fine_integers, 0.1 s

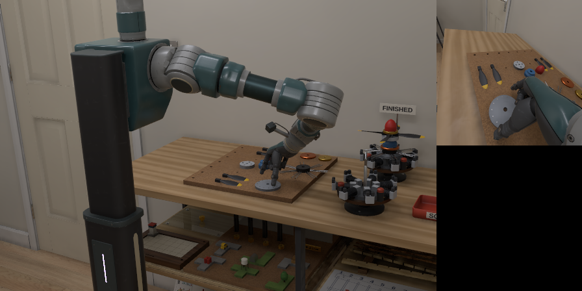R 409 -214 51, -27 26 -93, 71 70 -1, 68, tips 15 -10 124, 15 103 124, 6 43 74, -10 40 66, -21 39 59. Base. Camera -1105 -952 695, 82 49 -30, 50 -86 -5
40947,-21442,5091,-10723,-25631,-1981,6817,1471,-992,12362,1481,10327,12449,615,4323,7377,-1001,4027,6618,-2113,3938,5932,0,0,0

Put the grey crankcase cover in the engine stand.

41116,-21582,3655,-10793,-25528,-2068,6800,1476,-983,12365,1489,10268,12460,631,4318,7331,-1009,4023,6579,-2155,3931,5861,0,-7,1
